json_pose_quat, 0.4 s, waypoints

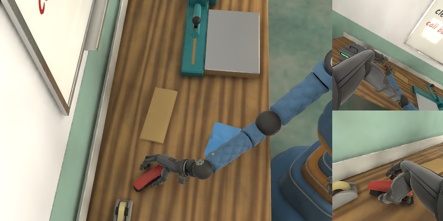R 768 -443 49, 71 -16 -69, -8 -99 14, 60, tips 17 8 124, 27 85 125, 6 85 125, -16 86 121. L 456 19 550, -25 -83 -49, -97 23 9, 96, tips 17 13 122, 29 -106 123, 6 -107 125, -18 -107 121. Camera 1002 -20 1515, -28 -36 -89, -78 63 -2
{"right": {"position": [0.768, -0.443, 0.049], "rotation": [0.082, 0.918, -0.007, 0.387], "gripper": 0.060, "thumb": [0.017, 0.008, 0.124], "index": [0.027, 0.085, 0.125], "middle": [0.006, 0.085, 0.125], "ring": [-0.016, 0.086, 0.121]}, "left": {"position": [0.456, 0.019, 0.550], "rotation": [0.419, 0.552, -0.665, 0.280], "gripper": 0.096, "thumb": [0.017, 0.013, 0.122], "index": [0.029, -0.106, 0.123], "middle": [0.006, -0.107, 0.125], "ring": [-0.018, -0.107, 0.121]}}

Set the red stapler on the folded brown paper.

{"right": {"position": [0.766, -0.442, 0.049], "gripper": 0.053, "thumb": [0.017, 0.014, 0.123], "index": [0.027, 0.081, 0.125], "middle": [0.006, 0.080, 0.125], "ring": [-0.016, 0.081, 0.121]}, "left": {"position": [0.456, 0.019, 0.549]}}
